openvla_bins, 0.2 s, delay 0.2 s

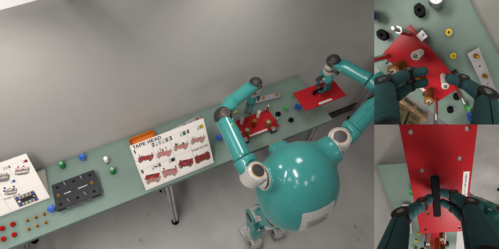R 784 -209 1994, 3 55 84, 38 77 -52, 9, tips 0 -14 145, 12 12 146, -12 12 145. L 374 -96 2027, 2 54 84, 35 -79 50, 28, tips 0 24 130, 12 -22 130, -12 -22 131. Base. Camera 2639, -4 -55 -83

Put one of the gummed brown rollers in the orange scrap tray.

128 128 128 128 128 128 0 128 128 128 128 128 128 128 128 128 123 154 111 128 101 85 58 128 128 128 128 128 128 128 128 128 128 128 128
